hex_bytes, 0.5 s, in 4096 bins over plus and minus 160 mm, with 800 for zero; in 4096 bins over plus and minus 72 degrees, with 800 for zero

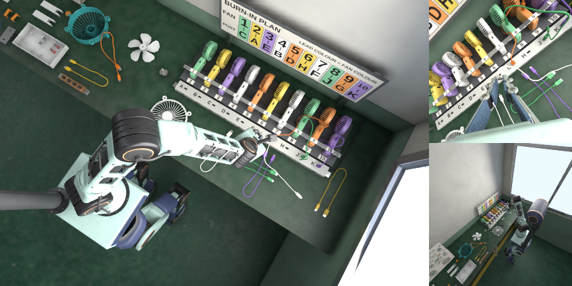R 147 1091 251, 29 87 40, 58 18 -80, 15. Base. Camera 1232, -1 98 20, 100 1 0

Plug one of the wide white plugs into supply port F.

76F79DB0582F81F599FFF800800800
